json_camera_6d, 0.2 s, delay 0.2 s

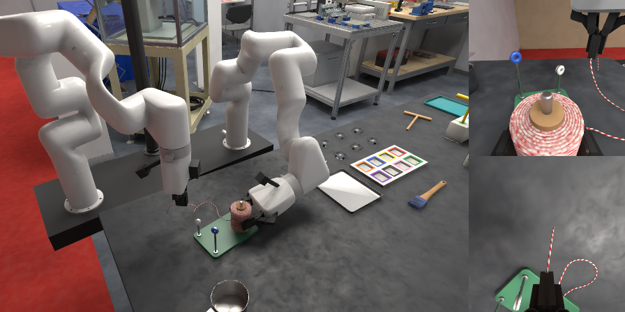R -142 112 828, 0 83 56, 11 -56 82, 0. L 23 165 851, -85 46 -24, -47 -50 73, 55. Camera 1484, 1 -83 -56
{"right": {"position": [-0.142, 0.112, 0.828], "rotation": [-0.994, -0.060, 0.087, 0.106, -0.558, 0.823], "gripper": 0.000}, "left": {"position": [0.023, 0.165, 0.851], "rotation": [-0.216, -0.733, -0.645, -0.472, -0.500, 0.726], "gripper": 0.055}}

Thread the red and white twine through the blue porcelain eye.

{"right": {"position": [-0.139, 0.103, 0.815], "rotation": [-1.000, -0.001, -0.011, -0.008, -0.551, 0.834], "gripper": 0.000}, "left": {"position": [0.023, 0.161, 0.845], "rotation": [-0.235, -0.691, -0.684, -0.472, -0.534, 0.701], "gripper": 0.049}}
